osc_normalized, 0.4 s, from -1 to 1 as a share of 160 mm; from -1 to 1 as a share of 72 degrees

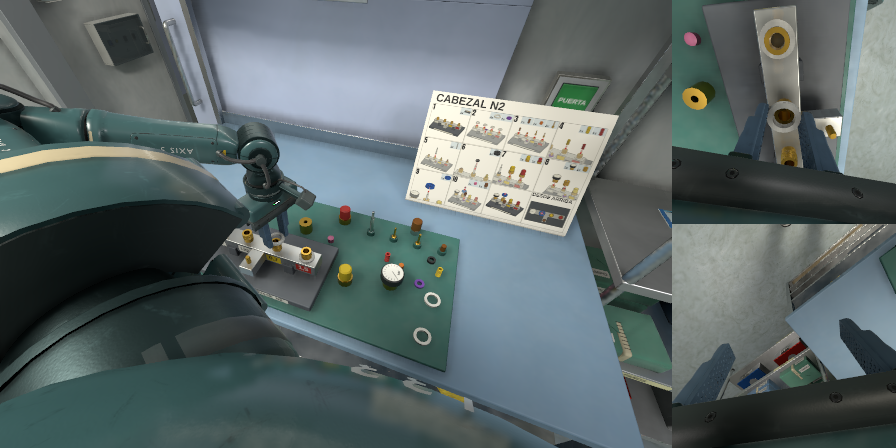R 358 -214 330, 0 0 -100, 0 100 0, 110. L 263 438 117, -1 0 -100, -99 -14 1, 33. Base. Head 47 46. Camera 84 59 563, 47 51 -72, 73 -68 0

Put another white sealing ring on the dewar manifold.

[0.000, 0.000, 0.000, 0.000, 0.000, 0.000, -1.00, -0.008, 0.015, -0.046, 0.000, 0.000, 0.000, 0.59, 0.000, 0.000, 0.000, 0.000, 0.000]
